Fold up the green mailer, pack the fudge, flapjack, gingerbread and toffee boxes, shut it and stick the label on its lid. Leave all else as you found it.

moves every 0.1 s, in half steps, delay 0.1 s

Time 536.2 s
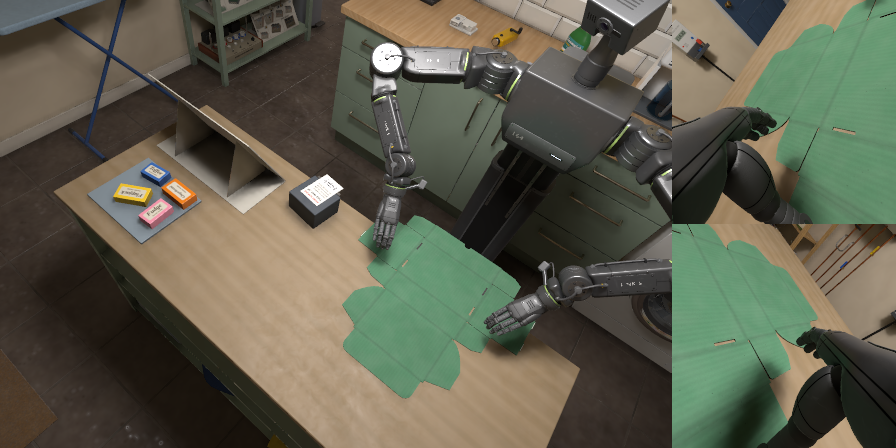C554 R575753433500600495481495402081t513469589i518610590m503611591r489611588l474604571e559673521 L644752368498600499596502528081t512521597i518402599m503400600r489401597l476404580e731668368

R598522572488496497500 L427506580500544494500t500497503i500508505m500510506r500505503l500505504
R600522572488496497500 L425506580500546494500t500496502i500507503m500506503r500506503l500505503
R600522572490496495500 L425506578500546494500t500495502m500504501l500503502e394488499
R602522573490498495500e514524529 L424508576500544496500t500493503m500501500e399500504
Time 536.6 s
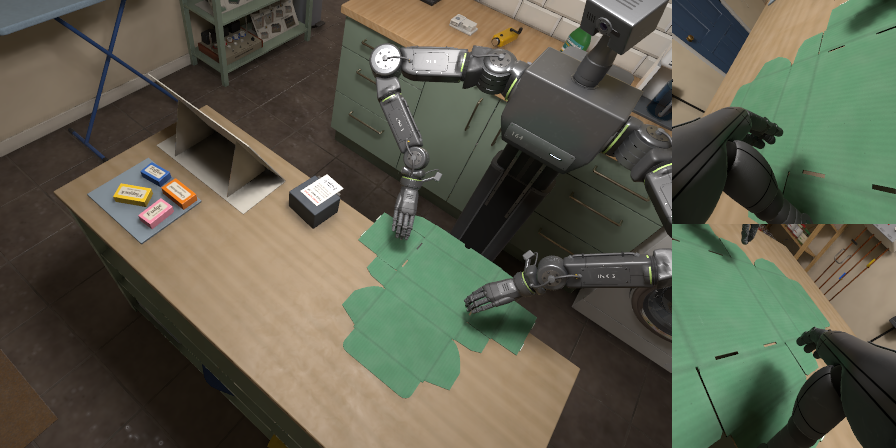C554 R591757444501599489483489402081t513469589i518610590m503611591r489611588l474604571e562679530 L632753380502600500600498503081t512516601i518411604m503410605r489409602l476412585e715666367

R602524573490498495500e519534536 L430514573502540496500t500488504i500503501m500502500e407510508
R603524571488498495500 L439526563502534498500t500499501i500500501m500501500e415522513
R603528567484496495500 L458544545500524498500t500497501m500502500e441546513
R606532559479496492500 L478560526t500502500m500500501e467554511
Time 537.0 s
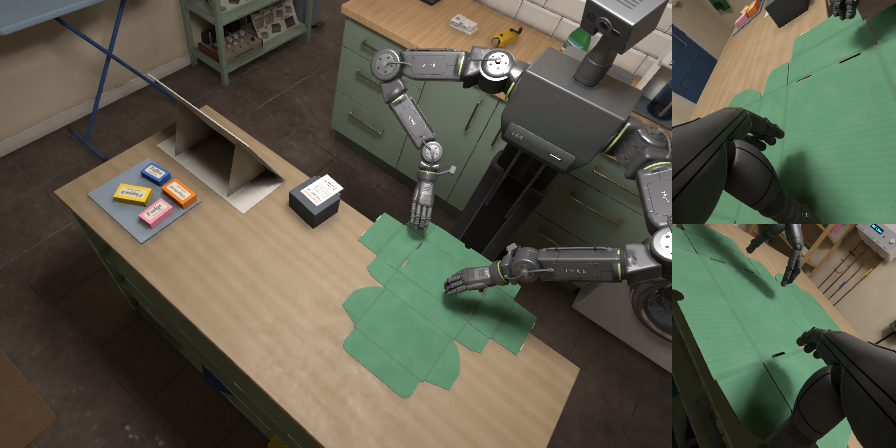C554 R607761455504598483484483403081t513469589i518610590m503611591r489611588l474604571e566685536 L622757391504600500598496483081t512510603i518412605m503411605r489410602l476412586e701669369

R608540551473494490500 L493560511m500499500
R611544545471494488500 L502548502
R611546543469494487500 L502536500
R607546541469494487500 L504528500
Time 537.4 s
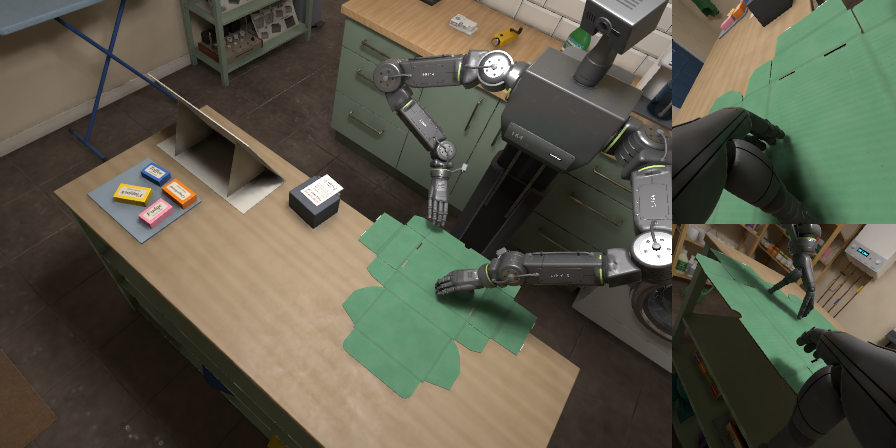C554 R624768462509594468485470406081t513469589i518610590m503611591r489611588l474604571e571696538 L621766392504600499598496481081t512510603i518413605m504411605r489410602l476412586e699676370

R588556527473496490500e539576485 L504524500
R563570509479498492500 L504526500
R541582493485500493500 Li500498499m500499502
R527582484488502495500 L502524500
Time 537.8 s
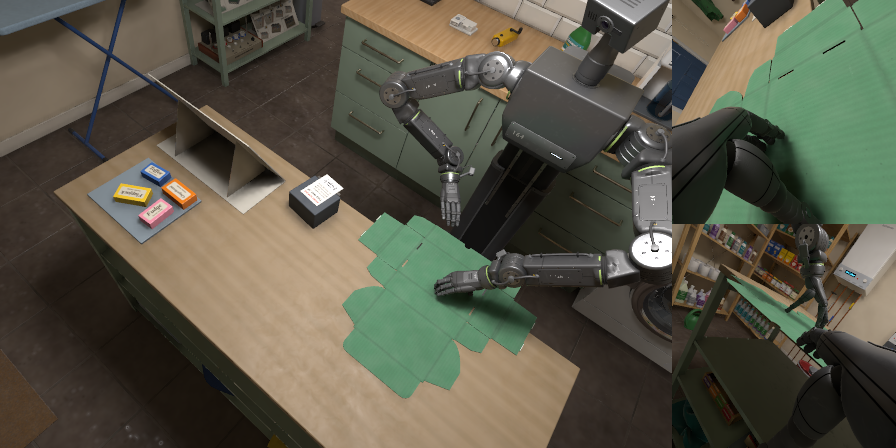C554 R636778465514589456484458411081t513469589i518610590m503611591r489611588l474604571e578708535 L621767392501600499598499481081t512510603i518413605m504411603r489410602l476412586e700678370

R517560487
R509534493496502498500 L504522500501500492500i500497499m499499503
Li500496498
R498504498 Lm499498503
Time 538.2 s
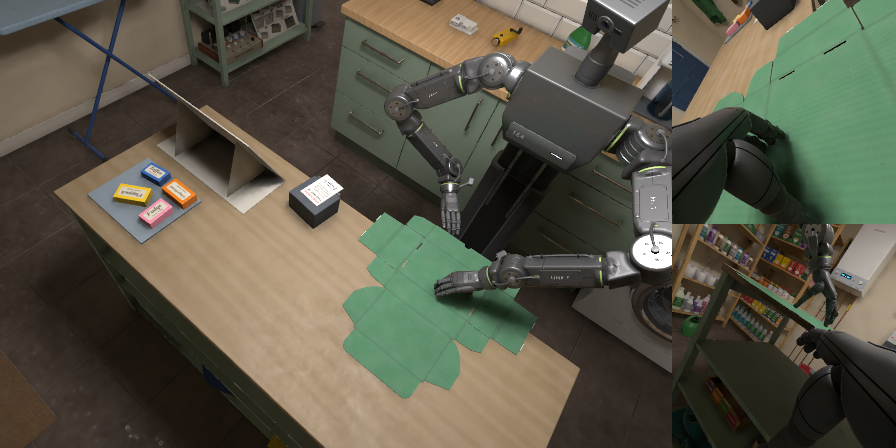C554 R639786463515587452483455412081t513469589i518610590m503611591r489611588l474604571e581714532 L621767392499600500598501481081t512510603i518413605m504412604r489410602l476412586e700679370

Li500496499m499498504
hold
Lt501500500
Li500501500m499497503
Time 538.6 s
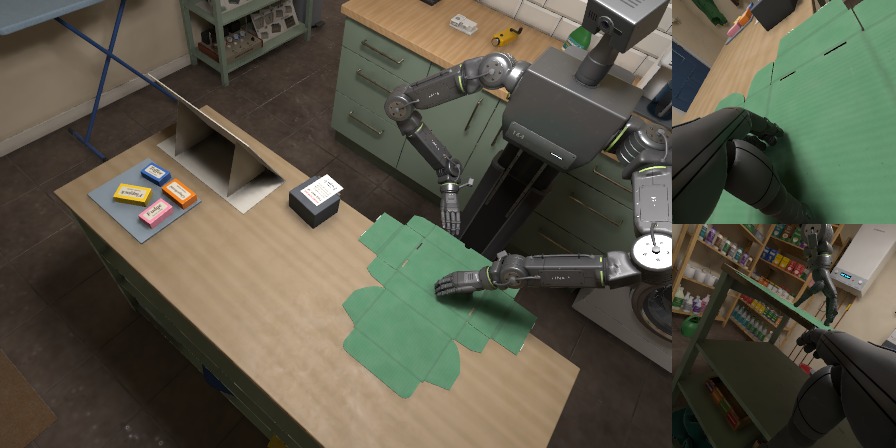C554 R639786463515587452483455412081t513469589i518610590m503611591r489611588l474604571e581714532 L621766392498600500598501480081t513510603i518409604m504412605r489410602l476412586e701679370

R494500496
R493502493 Lm498496502
Lt499500500
hold
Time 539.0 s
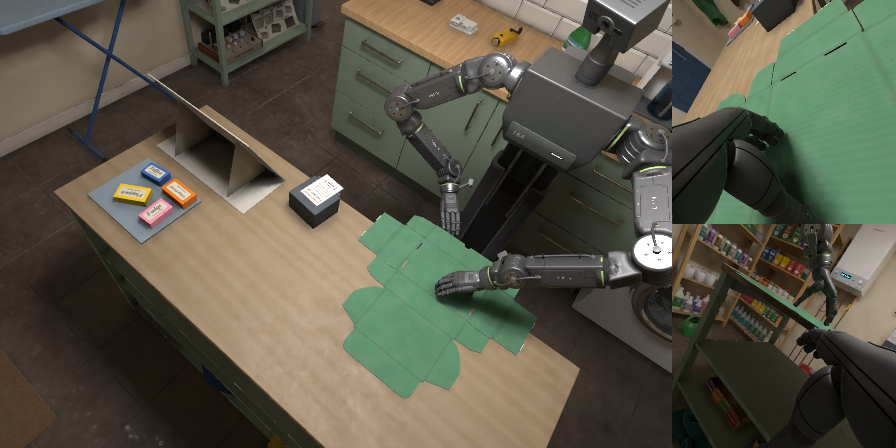C554 R638786463515587452483455412081t513469589i518610590m503611591r489611588l474604571e581714532 L621766392498600500598502480081t513510603i518411604m504412606r489410602l476412586e701679370

R496500498 Lm498495501
hold
Lm498495500
R496500496t500502502i500497502m500497502r500497503l501497504
R490496477t500508507i500492507m500491507r500491507l502492508 Lm498495500
R483490457t500511509i500489509m500488509r500488509l502489510 Lt500499500i500498499m499497500
R480478446t500510507i500488508m500488508r500487509l501489509e486494475 Lt500493502i500501500m499501501
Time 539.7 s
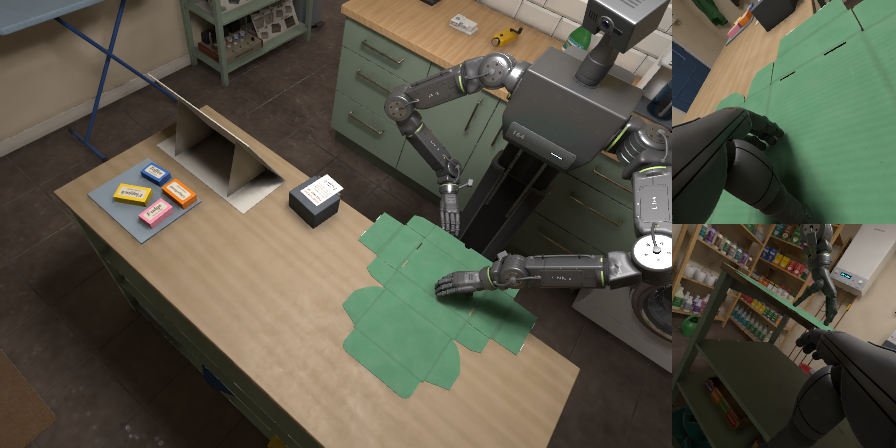C554 R638785461515587452483455412081t513473593i518606594m503606595r489606592l476598578e581714531 L621766392498600500598502480081t512510603i518411604m504411605r489410602l476412586e701679370

R482466444t500507504i500487508m500488508r500488508l500492506 Lt500489503i500504501m500503501
R486458451i500490506m500489506r500495503 Li500506503
R488450455498500500500t500504502i500496503m500495503r500494503 Lt500494502i500503502m499501502
R487446461498500502500t500505503i500496502m500496501 Lt500498501i500501501
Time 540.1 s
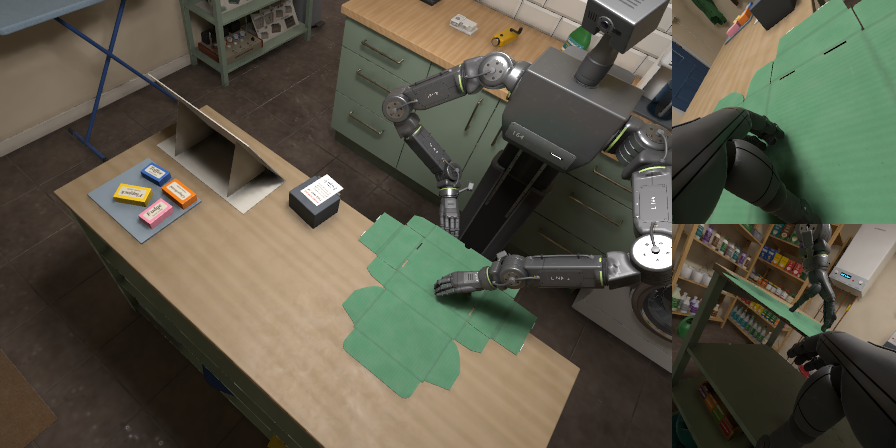C554 R635780453515587453483455412081t513482599i518592603m504591604r490593601l477587586e578712528 L620767392499600500598501480081t512506605i518414605m504412603r489410602l476412586e700678370

R485444461496500504500t500506504i500498501m499500500 Lt501500500i500499500
R481442462496498506500t500505501i500492503m500497501r500501500 Lt501501500m500501502
R479442462498496506500t500520504i500487504m500496501 Lt501502500m501501502
R475444462501496508500t500503501i500501500m500503500r500502499e473468486 Li500499500
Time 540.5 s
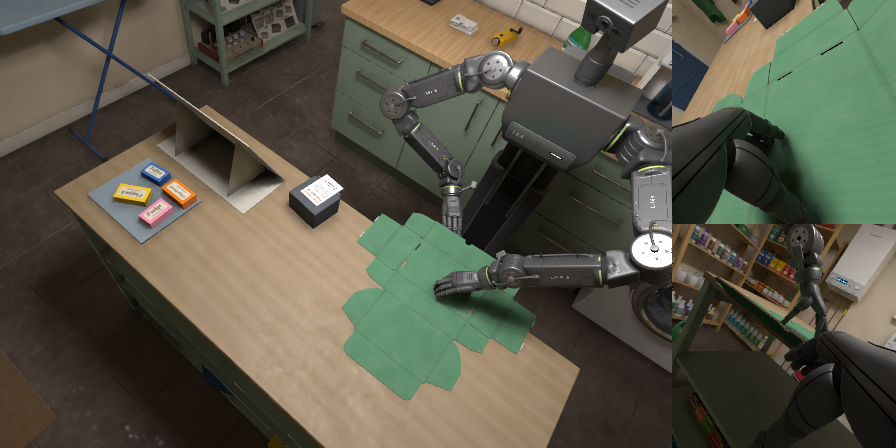C554 R633771448513586450483453413081t513488602i517587605m504586606r490588603l477587586e575709528 L620767392500600499598500481081t512506605i517413605m502411603r489410602l476412586e700678370

R473446462503496512500i500505498m500504499 Lt501502500
R469450459507498515500i500507498r500504498 Lm501500502
R467456457509498517500 Lt500502499
R464464451510500519500r499504498l499504498
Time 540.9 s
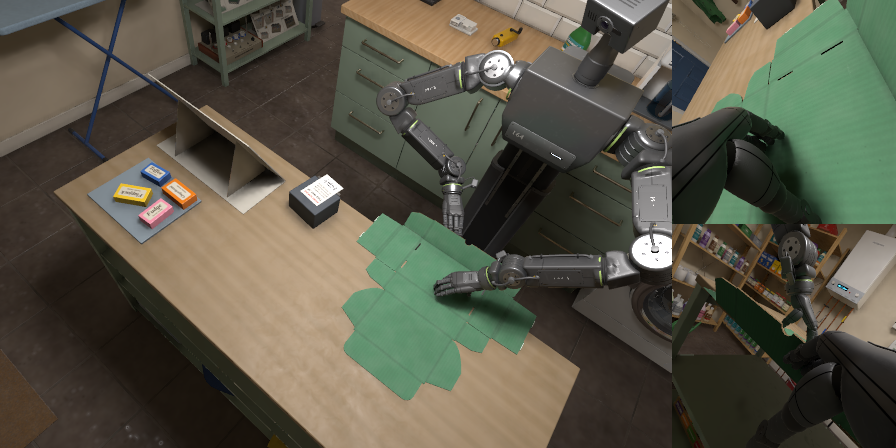C554 R629763442509588453488454412081t513491604i517587605m504589605r490587603l477584588e572705524 L620767392500600500598500481081t512507604i517413605m503411603r489410602l476412586e700678370

R460472449512500519500r499504498l499506497
R458484444517502517500r499505499l498507496
R458494448521504516500e483480442
R469500461r498507499
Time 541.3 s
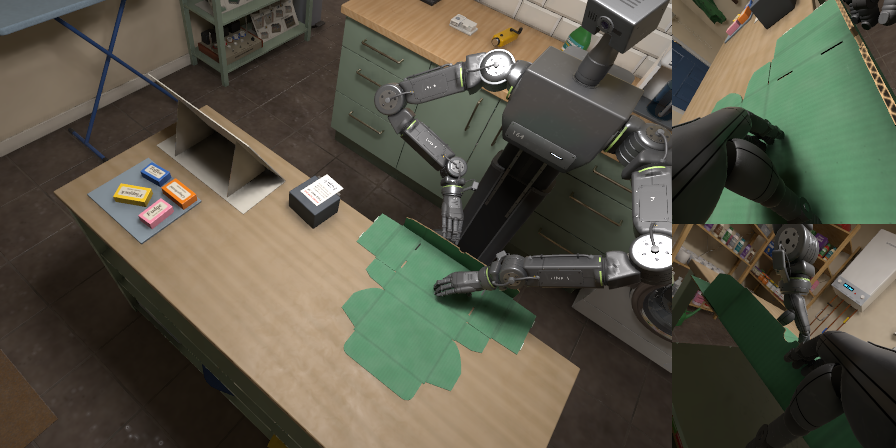C554 R623759435500591459492460409081t513490603i518588604m504590605r491586603l476589585e569702517 L620767392499600500598500481081t512508604i517413605m503410603r489410602l476412586e700679370

Rr497508498l500499500
R491502489r497508498
Rr497507498
R496500496502500500500
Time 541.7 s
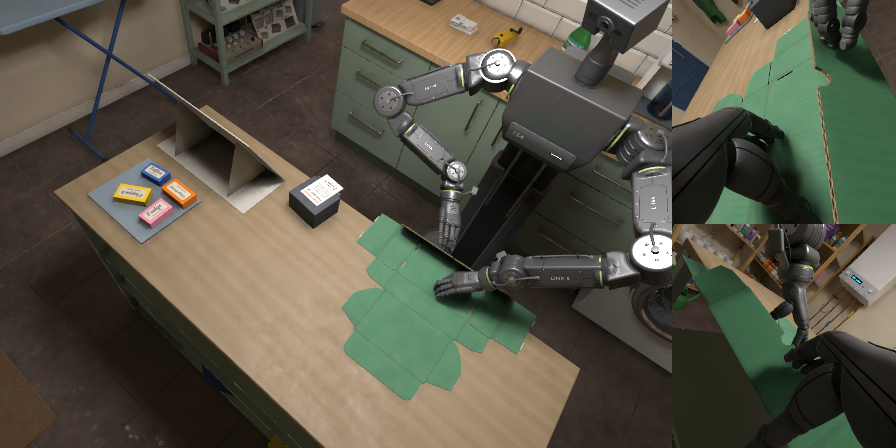C554 R620759432497593464492464407081t513490603i518589604m504590605r490589602l477586587e568701514 L620767392499600500598501481081t512508604i517413605m503410603r489410602l476412586e700679370

hold
R496502498
hold
R491506493506502504500
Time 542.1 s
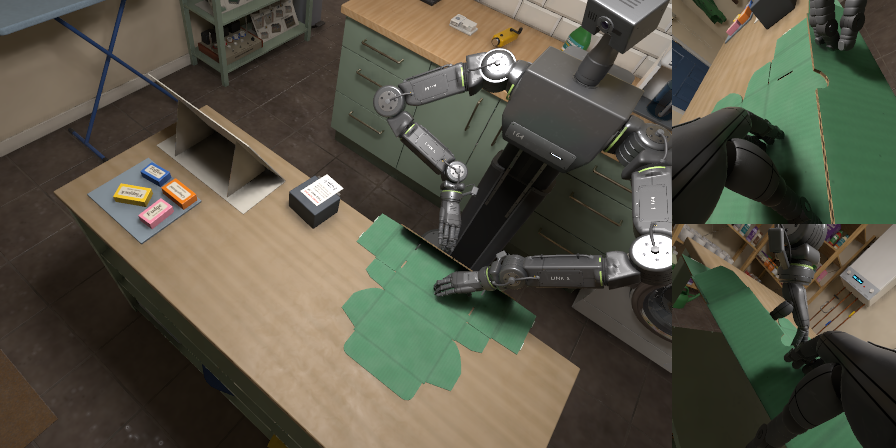C554 R620759431497594465492465407081t513490603i518589604m504590605r489591602l477586587e568700514 L620767392499600500598501481081t512508604i517413605m503410603r489410602l476412586e700679370

R481512482517504511500r498503499
R478516478523506516500
R478516478523506514500r498502499
R483514483515504511500r497501499
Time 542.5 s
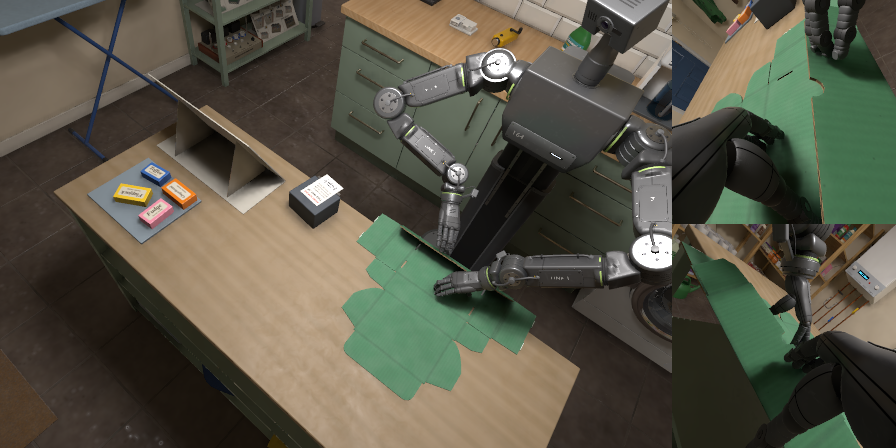C554 R618761430491596472492471404081t513490603i518589604m504590605r491591602l477586587e567700509 L620767392499600500598501481081t512508604i517413605m503410603r489410602l476412586e700679370

hold
hold
Rr495503500
Rr494503500
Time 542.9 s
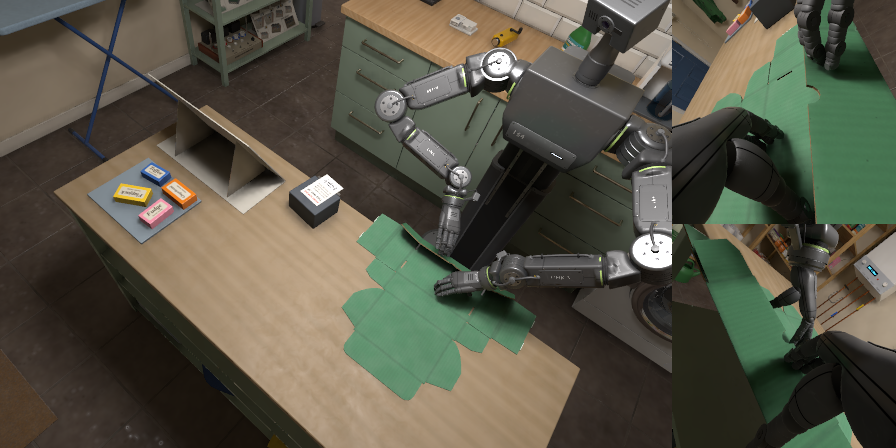C554 R617761429487596475493474404081t513490603i518589604m504588605r491589601l477586587e568700507 L621767392499600499598500481081t512508603i517412605m502409603r489410602l476412586e700679370

R488510495506504498500m499502501
hold
Rr493503500l500501499
R490512495504502498500
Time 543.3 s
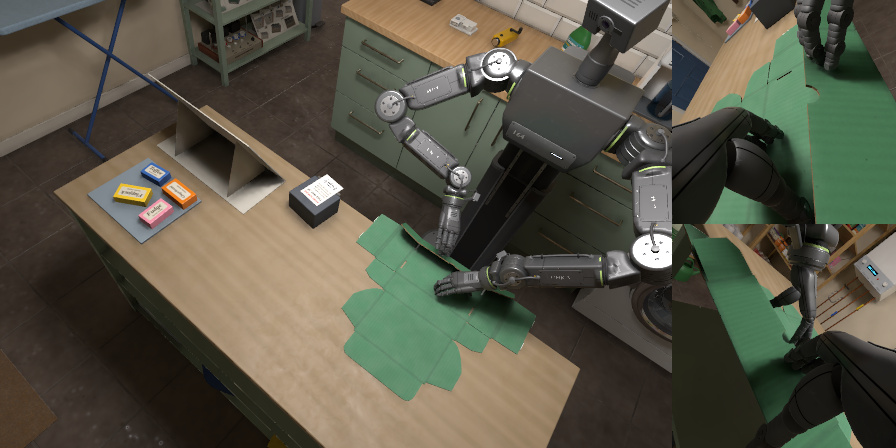C554 R617761429487596476493475403081t513490603i518589604m504588605r490590602l477587586e567700506 L621767392499600499598500481081t512508603i517412605m502409603r489410602l476412586e700679370

Rm499502500
hold
Rm499503500
R490510495
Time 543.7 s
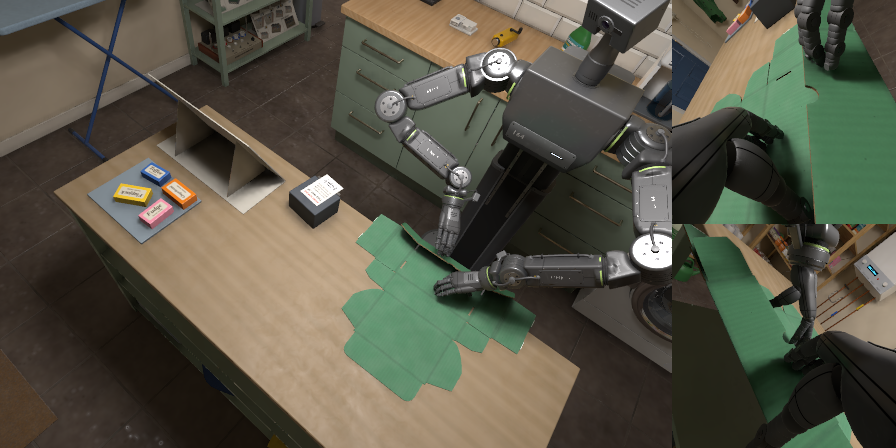C554 R617761429487596476493475404081t513490603i518589604m503589606r489590602l477585587e568700506 L621767392499600499598500481081t512508603i517412605m502409603r489410602l476412586e700679370

Rm500503500
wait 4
Rr495501500
Rm500503499
hold
Rm500504499
R492510497
R494506500502502496500l499502499
R499498510501498490500m500501500r496501500
R506486523499494484500
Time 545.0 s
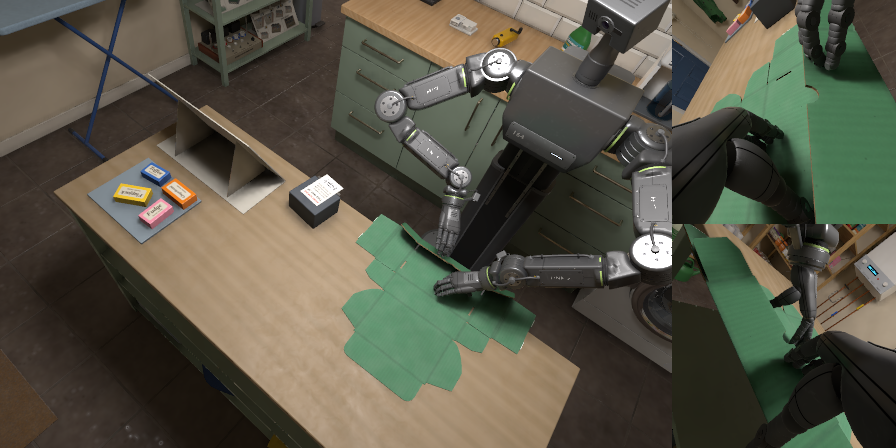C554 R617761429488596475493474404081t513490603i518589604m503592605r489591602l477587586e567700507 L621767391499600500598500481081t512508603i517412605m502409603r489410602l476412586e700679370

R515482537498490480500m500499500e488478543
R524486550498488478500m500498500r498499500e490478549
R531496557498486478500 Lt500499501
R537506561500484480500r499498500
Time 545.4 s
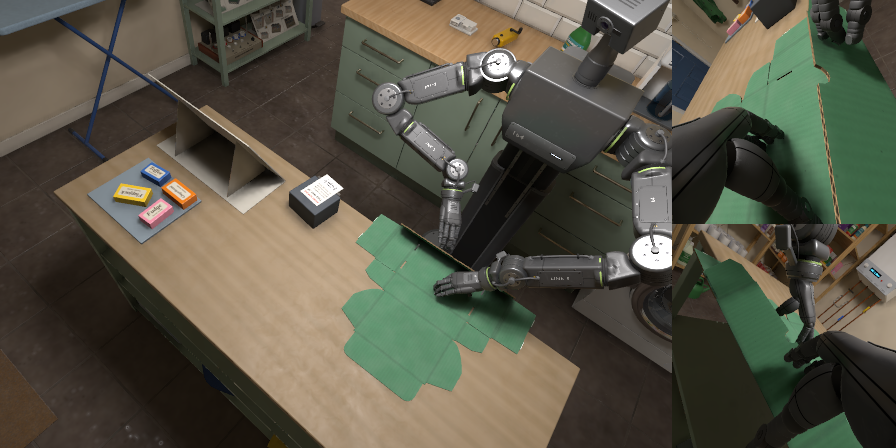C554 R621758436500596473496473404081t513490603i518589604m503590605r486591602l476587586e566697515 L620767391499600500598501481081t513509603i517413605m503410603r489410602l476412586e700679370

R532510553499488484500r500499500
R521508536501492490500r500499500
R509504517500496494500r501499500
Rr502500500
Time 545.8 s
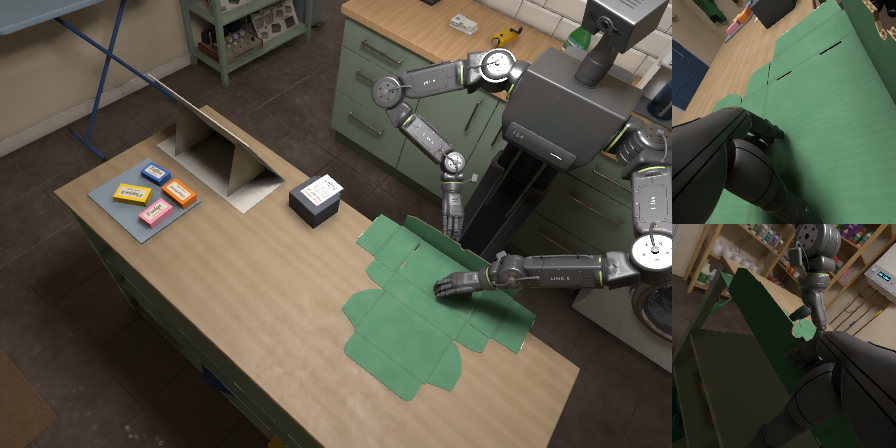C554 R625759442508596473500473404081t513490603i518589604m503590605r486589602l476587586e566697521 L620767391500600500598500481081t513509604i517413605m502410603r489410602l476412586e700679370

hold
Rr502500500
hold
hold
R500502500
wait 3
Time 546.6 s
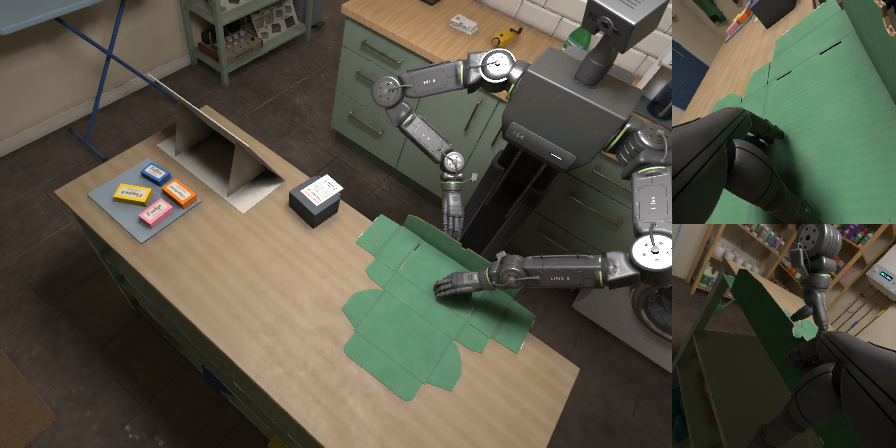C554 R626759443509596473500473404081t513490603i518589604m503590605r489589602l476587586e566697521 L620767391500600500598500481081t513509604i517413605m502409603r489410602l476412586e700679370

R466502525502496498500
R432504549504494496500
R404504568508492495500
R394504576508490495500
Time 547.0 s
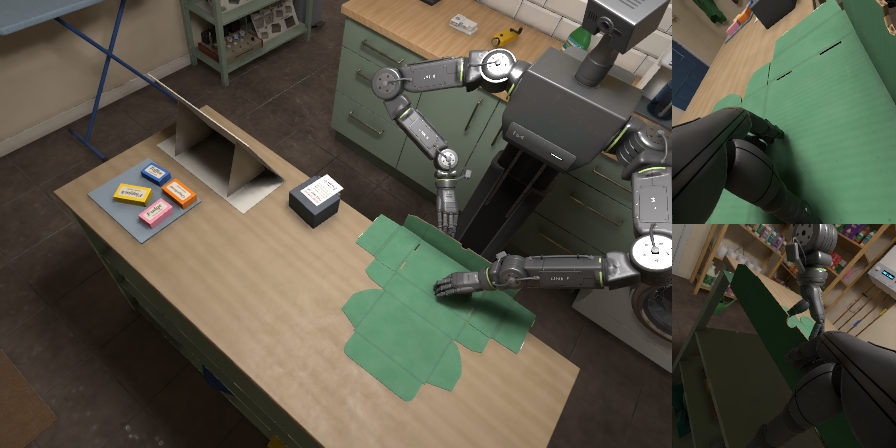C554 R618760448510596475502475403081t513490603i518589604m503590605r489589602l477587586e566690530 L620767391500600500598500481081t513509604i517413605m502410603r489410602l476412586e700679370

R389504577508490495500
R392504571508490495500
R409498539508496495500
R428492500508500495500l500501499
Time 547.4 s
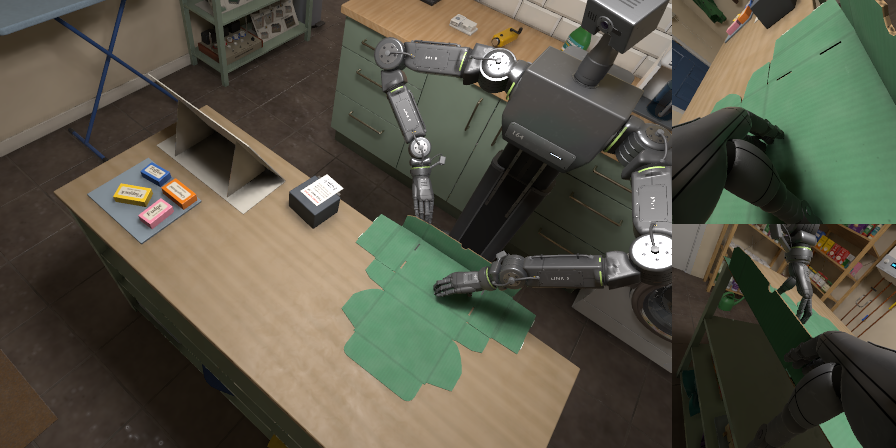C554 R601760460514597481507479402081t513490603i518589604m503590605r489589602l477587586e567678544 L620767391500600500598500481081t513509604i517413605m502410603r489410602l476412586e700679370

R447488464508506495500e479472466
R458486444510512495500l499501499
R473486434511520491500
R488486431511528489500r500501500l499502499
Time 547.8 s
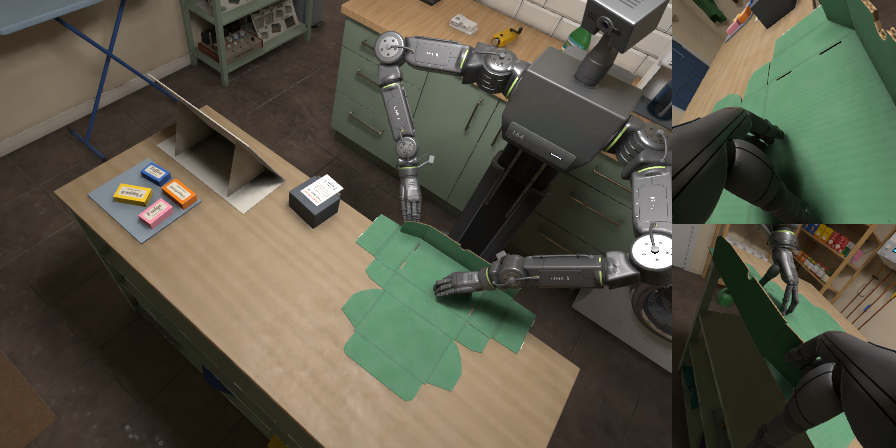C554 R594758454517597485501484401081t513490603i518589604m503588605r489589602l477586587e564674538 L620767391500600500598500481081t513509604i517413605m502410603r489410602l476412586e700679370

R502488432511536487500m500501500
R511492437509542487500
R527496444507544487500
R542498451503546488500i500504499
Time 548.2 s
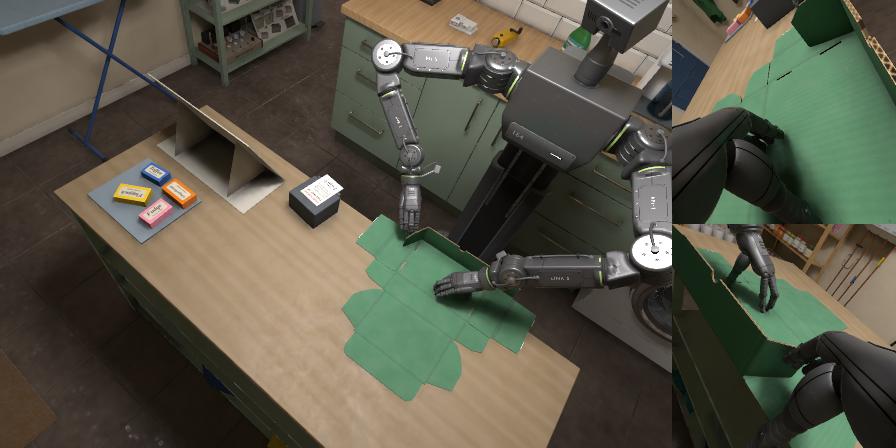C554 R595757443522597486479491403081t513490603i517586605m503589605r489590602l476587586e562677529 L620767391500600500598500481081t513509604i517413605m502410603r489410602l476412586e700679370

R555500460501546490500e502552450
R557500469498542494500i501504499e504552450
R544500479498530496500
Ri502503499
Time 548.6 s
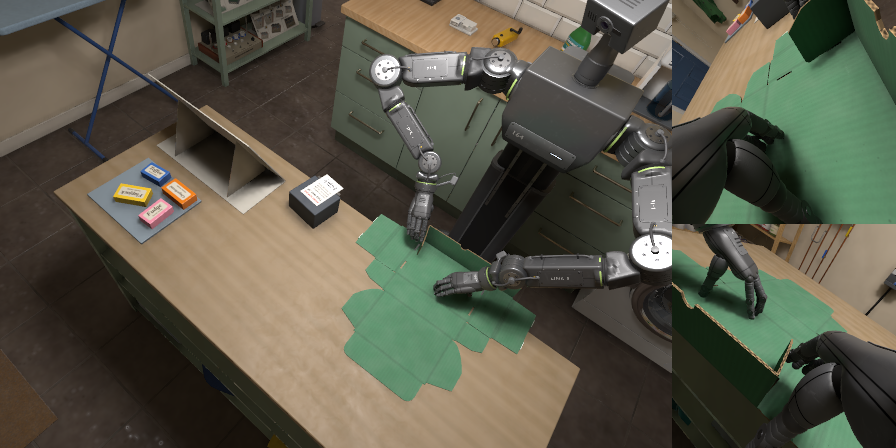C554 R603757438522596481457492410081t513490603i517590604m503589605r489590602l476588586e562685521 L620767391499600500598500481081t513509604i517413605m502410603r489410602l476412586e700679370

hold
R502500498498502500500
Ri501499500
hold
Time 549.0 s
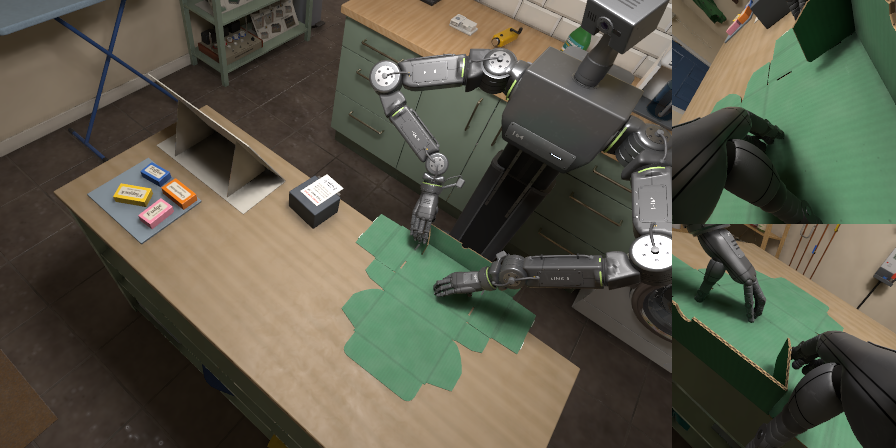C554 R604757437522595480454492412081t513490603i518591604m503589605r489590602l476588586e562686520 L620767391500600500598500481081t513509604i517413605m502410603r489410602l476412586e700679370

hold
Ri500499500
Rt500502501i500500501m500499500r500499500
R502502498t500506501i500497501m500495500r500495500l500496502
R504502494500502500500
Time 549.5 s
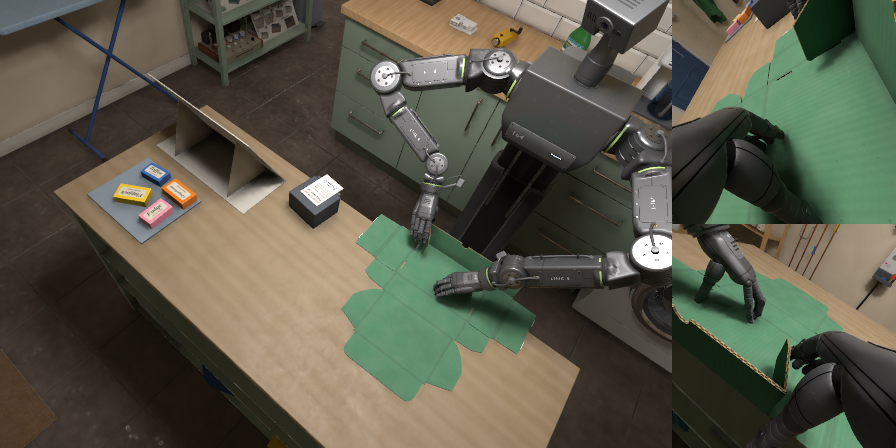C554 R604757437522595479454491412081t513491604i518590604m503589605r489589602l476587586e562686520 L620767391499600500598500481081t513509604i517413605m502410603r489410602l476412586e700679370

R507502491500504500500t500505500i500497501m500495500r500495500l500498501
R507500487t500505500m500495500r500495500l500501499
R507500487498504500500t500505500i500497501m500495500r500495500l500502499
R507500487498506500500t500505500i500492501m500495500r500495500l500504498
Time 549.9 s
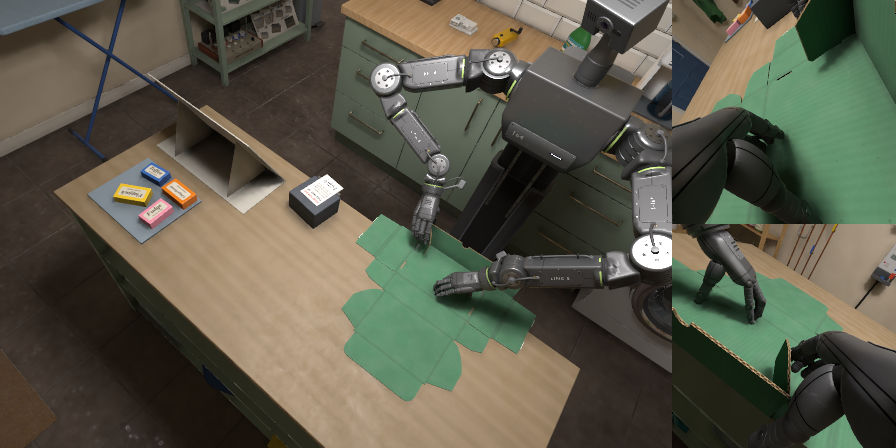C554 R605757436521595479452491412073t513499604i518587605m503582605r490582602l476585587e562687518 L620767391499600500598500481081t513509604i517413605m502410603r489410602l476412586e700679370

R507502487498506498500t500505500m500495500r500495500l500505497
R507502487t500506500m500495500r500495500
R507502487498504500500t500506500i500496500m500495500r500495500
R509500487498506500500t500506500i500496500m500495500r500495500
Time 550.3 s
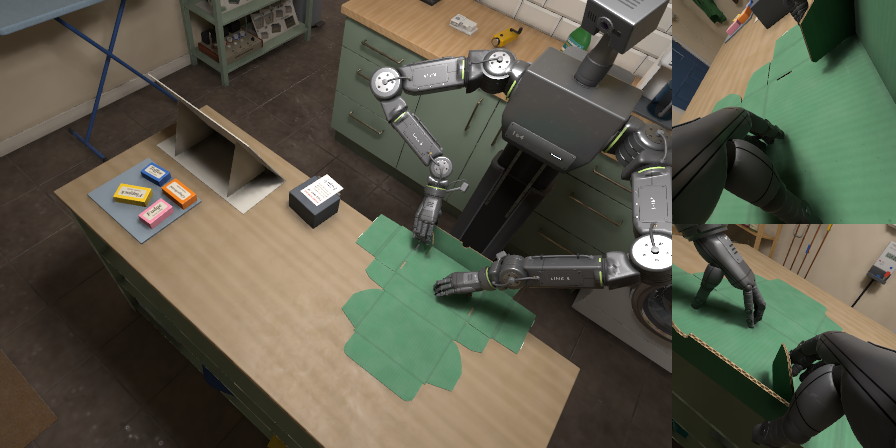C554 R606757433521595477450491414060t513505604i517579605m503576605r490576602l477588586e563689516 L620767391499600500598500481081t513509604i517413605m502410603r489410602l476412586e700679370

R509500487t500505500i500496500m500495500r500495500
R507500487498506500500t500504500i501501500m500495500r500495500
R507500491t500504500m500495500r500495500
R506502495t500504500m500495500r500495500
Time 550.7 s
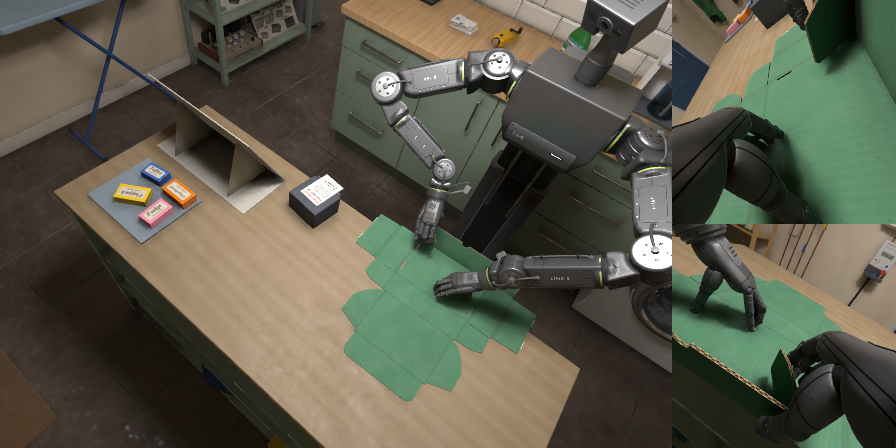C554 R608757431521595476447490416050t513511604i517577605m504570605r490570602l477588586e563691514 L620767391499600500598500481081t513509604i517413605m502410603r489410602l476412586e700679370

R506502498500502500500m500495500r500495500
Rt500503500m500495500r500495500
R504502500498502500500t500503500m500495500r500495500
R504502500m500495500r500495500
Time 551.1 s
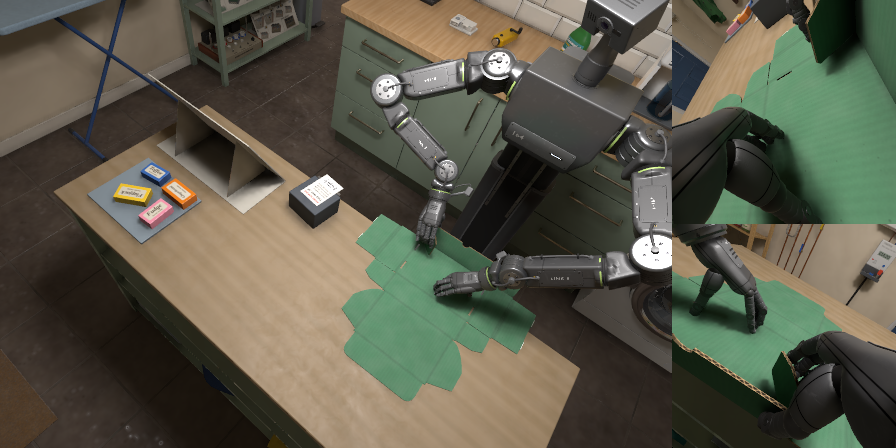C554 R609757431520595475446490416044t513514605i518578605m504564605r490564602l477588586e564692513 L620767391499600500598500481081t513509604i517413605m502410603r489410602l476412586e700679370

R506502500498502502500t500503500m500495500r500495500
Rt500503500m499500500r500495500
R504500500t500499500m500501500r500495500
R504500500t501513497i499492500m500496498r500505500l500498501
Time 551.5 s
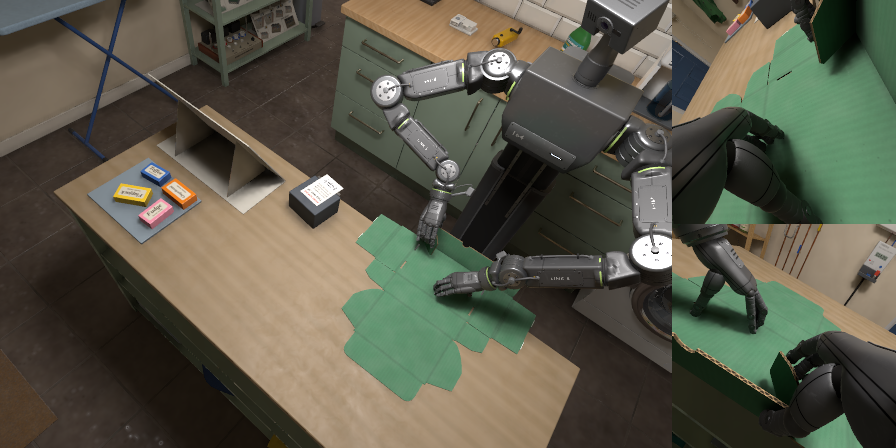C554 R609757431519595474445488417041t513516605i518578605m503561605r490558602l477588586e564693513 L620767391499600500598500481081t513509604i517413605m502410603r489410602l476412586e700679370

R504500500500502500500t502527491i499483500m501491497
R506502500t504536485i499478499m501488496l500497502
R504500500498502502500t503524490i500487499l499497502
R504500500t501509498i500492498m500487497r500497500
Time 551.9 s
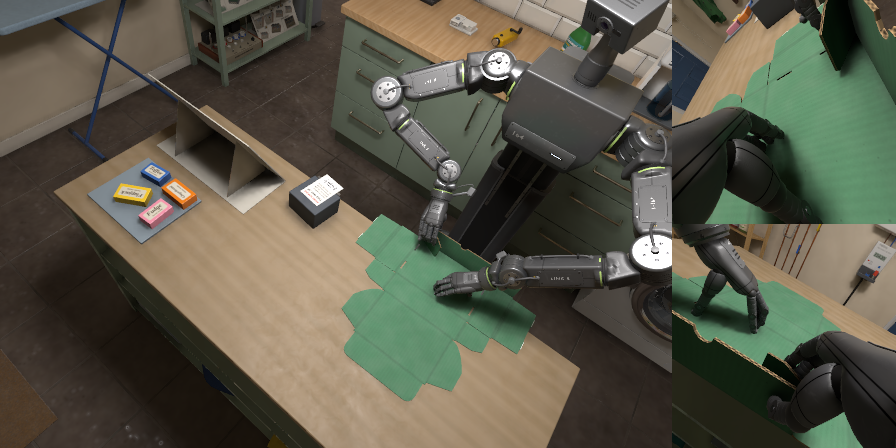C554 R610757431519595474445488417006t514539598i517560605m504554603r490563602l477584588e564694513 L620767391499600500598500481081t513509604i517413605m502410603r489410602l476412586e700679370

R504500500t499496504i500500499m500487498r500491500
R504500500498502500500t499499503i500498499m500486497
R504502500t500505499i500497499l501499500
R504504500t501514493i500495499m500491496
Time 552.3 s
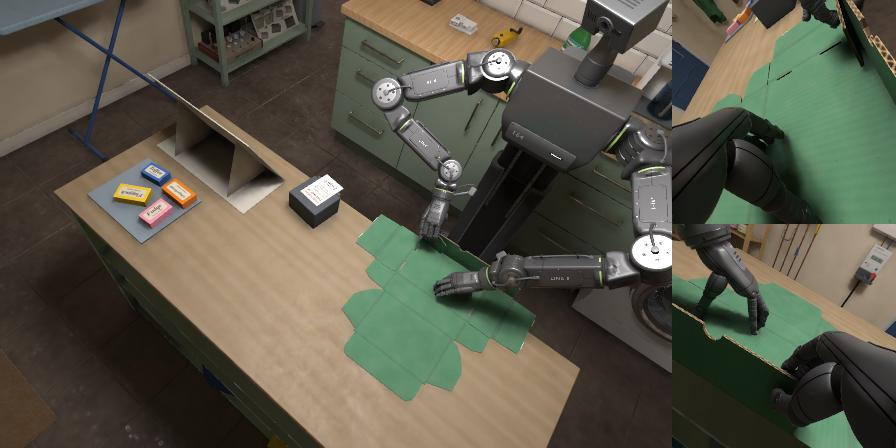C554 R611757431518594472444487418006t513534602i517557604m503549604r490556602l476582589e565694513 L620767391500600500598500481081t513509604i517413605m502410603r489410602l476412586e700679370

Rt502519490i500494499
Rt503521488i500494498m501490495l500491503
Rt503521488i500493498m502488494
Rt503522488i500490497m502484493r500497500
